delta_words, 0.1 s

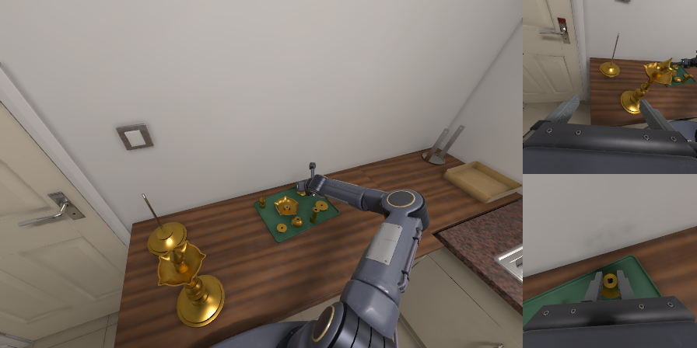R 209 719 722, -8 71 70, 99 1 10, 25. L -366 429 16, -5 59 80, 98 -11 14, 110. Base. Head -19 41. Camera 1597, 0 66 75, 100 0 0

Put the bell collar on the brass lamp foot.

R left 14 up 39 near 6 ccw 2 close 25 L right 0 tipaway 0 B500500500
